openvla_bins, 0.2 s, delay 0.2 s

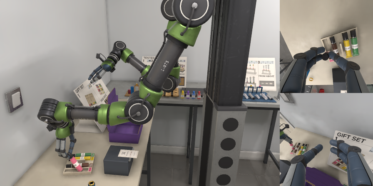R -258 -71 1258, -72 70 0, -31 -32 90, 18, tips 0 -18 146, 12 17 147, -12 17 147. L -312 262 1000, 2 96 28, 35 -27 90, 10, tips 0 14 146, 12 -12 146, -12 -16 147. Base. Camera 1531, -2 -94 -34

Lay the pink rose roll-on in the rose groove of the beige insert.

128 128 128 128 128 128 36 128 128 128 128 128 128 128 128 128 118 140 133 128 128 128 0 128 129 128 128 127 128 128 128 128 128 128 128
